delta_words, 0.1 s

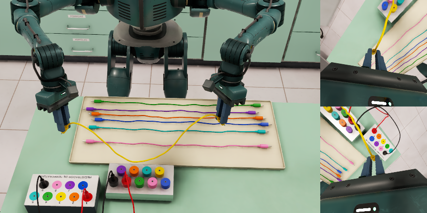R -274 866 722, 7 94 -33, -53 -25 -81, 11. L 177 869 754, -8 96 -26, -46 19 87, 12. Base. Camera 1114, 0 74 68, 100 0 0

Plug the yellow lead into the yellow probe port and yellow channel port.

R left 20 up 8 near 20 tipnear 3 cw 6 tipright 7 close 11 L left 30 up 8 near 15 tipnear 3 ccw 5 tipleft 7 close 12 B500500500
